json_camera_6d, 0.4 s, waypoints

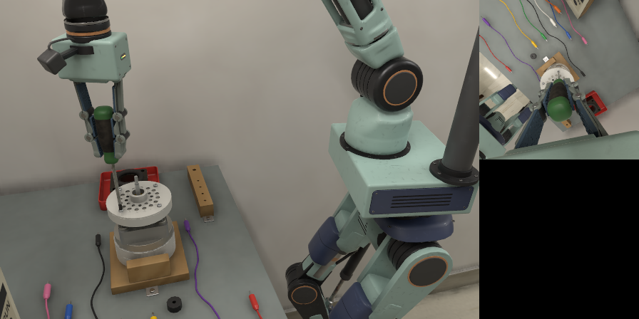R -221 -26 729, 1 87 50, -99 -6 13, 26. Base. Camera 642, 0 -86 -51
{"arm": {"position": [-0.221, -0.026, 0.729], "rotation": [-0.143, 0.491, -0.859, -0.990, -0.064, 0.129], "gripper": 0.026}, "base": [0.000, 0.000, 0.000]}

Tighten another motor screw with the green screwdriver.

{"arm": {"position": [-0.219, -0.023, 0.730], "rotation": [-0.876, 0.241, -0.418, -0.482, -0.430, 0.763], "gripper": 0.000}, "base": [0.000, 0.000, 0.000]}
